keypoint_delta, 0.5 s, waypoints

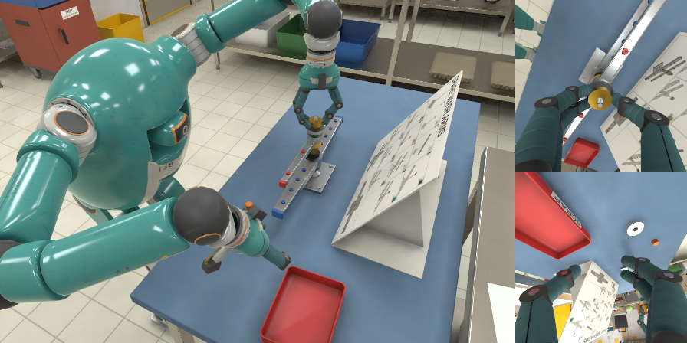R 2 533 413, 37 82 44, -65 -11 75, 57, tips 0 -38 145, 12 36 146, -12 36 146. L 123 482 741, 1 100 0, 100 -1 3, 24, tips 0 21 145, 12 -19 146, -12 -20 147. Base. Camera 663, -2 66 76, 100 4 0

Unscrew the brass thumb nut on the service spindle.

R500500499503501497497500504t500500500i500500500m500500500 L498499499467500526535499474t500489496i500506498m500513496 B500500500
